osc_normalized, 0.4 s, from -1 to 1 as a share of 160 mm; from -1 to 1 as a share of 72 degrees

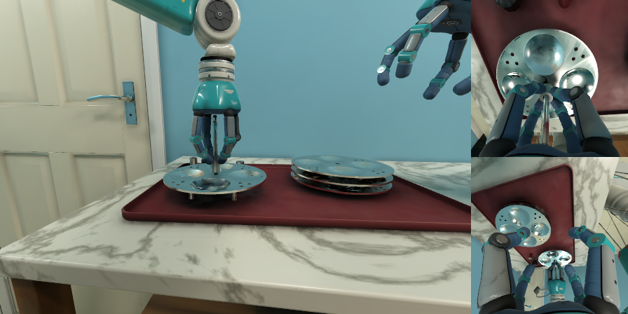R 543 -93 190, -3 34 -94, -75 61 25, 80, tips 0 -47 123, 46 0 123, 0 46 123, -46 0 123. L 490 198 70, 0 0 -100, 85 -53 0, 14, tips 0 11 122, 17 0 123, 0 -16 123, -11 0 122. Base. Head 22 11. Camera 165 34 142, 91 36 -20, 37 -93 0

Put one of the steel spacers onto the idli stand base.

[0.000, 0.000, 0.000, 0.000, 0.000, 0.000, -0.27, 0.000, 0.000, 0.000, 0.000, 0.000, 0.000, 0.000, 0.000, 0.000, 0.000, 0.000, 0.000, 0.000, -0.001, -0.008, 0.000, 0.000, 0.000, 1.00, 0.000, 0.000, 0.000, 0.000, 0.000, 0.000, -0.006, 0.000, 0.003, 0.000, 0.000, 0.000, 0.000, 0.000, 0.000, 0.000, 0.000]
